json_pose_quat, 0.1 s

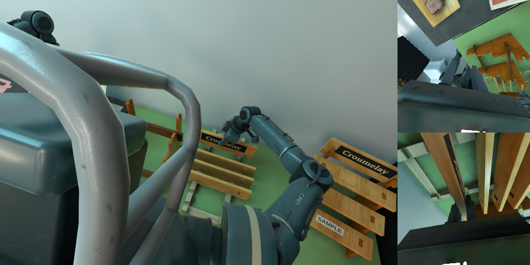R 552 -205 119, 5 32 -94, -99 17 0, 12. L 469 369 340, -32 -15 -94, 62 -78 -8, 34. Base. Camera -22 -118 859, 63 2 -78, 15 -98 9
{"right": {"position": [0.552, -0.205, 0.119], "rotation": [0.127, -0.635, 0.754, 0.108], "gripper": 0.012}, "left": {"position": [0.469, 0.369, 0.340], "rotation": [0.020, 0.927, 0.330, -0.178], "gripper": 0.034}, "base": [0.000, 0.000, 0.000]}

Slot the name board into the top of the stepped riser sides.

{"right": {"position": [0.565, -0.187, 0.146], "rotation": [0.127, -0.636, 0.753, 0.108], "gripper": 0.000}}
